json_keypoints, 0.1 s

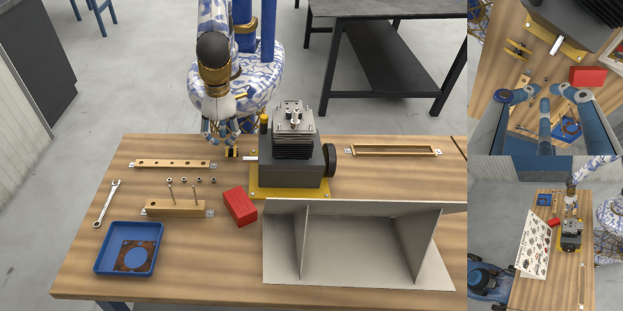R 430 122 897, 0 0 -100, 98 21 0, 19, tips 0 -18 147, 15 9 146, -15 8 147. Base. Camera 1024 341 1450, -68 -22 -70, -26 96 -4
{"arm": {"points": [430.4, 121.4, 1017.5, 410.8, 117.8, 897.5, 449.2, 125.9, 897.4], "thumb": [0.0, -18.4, 146.7], "index": [15.1, 8.5, 146.5], "middle": [-15.1, 8.1, 146.7]}, "base": [0.0, 0.0, 0.000]}

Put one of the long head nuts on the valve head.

{"arm": {"points": [435.9, 108.6, 997.2, 415.8, 104.7, 877.2, 456.0, 113.2, 877.3], "thumb": [0.0, -19.3, 147.0], "index": [16.2, 9.3, 146.9], "middle": [-16.1, 8.8, 147.1]}}
